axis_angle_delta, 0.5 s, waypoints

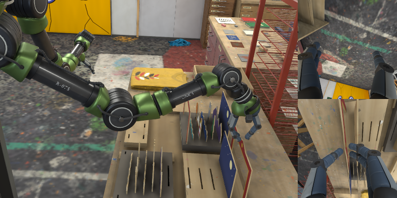R 802 -195 241, 8 -1 -100, -98 21 -8, 14, tips 0 -19 146, 12 12 147, -12 11 147. L 232 719 89, 10 23 -97, -99 -3 -11, 126, tips 0 75 145, 12 -74 147, -12 -74 147. Camera 325 -986 845, 16 86 -48, 99 -17 4

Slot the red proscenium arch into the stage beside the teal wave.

right position: 0.8 -0.1 -3.6; rotation: -0.10 -1.00 -0.01 0.5; gripper: 1.4; thumb: 0.0 0.0 0.0; index: 0.0 0.0 0.0; middle: 0.0 0.0 0.0
left position: 0.0 0.0 0.0
